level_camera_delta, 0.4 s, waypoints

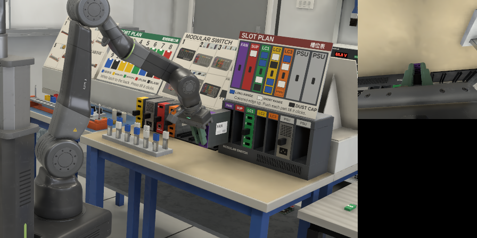R 105 494 1734, 30 90 33, -74 0 67, 14. Base. Camera 574, 2 24 97, 100 -7 0

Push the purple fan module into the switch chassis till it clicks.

R543500548502499499486
